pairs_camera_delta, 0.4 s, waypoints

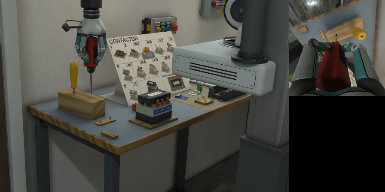R -196 -142 1487, -3 96 28, 42 -25 88, 32, tips 0 -33 146, 25 -4 145, 5 18 143, -10 18 145, -25 -7 146. Base. Camera 548, 4 -95 -30

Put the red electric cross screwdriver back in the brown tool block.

position x=-10 y=+8 z=-2 rotation rx=+0.0 ry=-0.6 rz=+0.0 grip=-14 thumb thumb_x=+0 thumb_y=+39 thumb_z=-26 index index_x=-47 index_y=-1 index_z=-37 middle middle_x=-3 middle_y=-32 middle_z=-20 ring ring_x=+12 ring_y=-38 ring_z=-32 little little_x=+48 little_y=+18 little_z=-48 | base forward=+0 left=+0 turn_left=+0.0
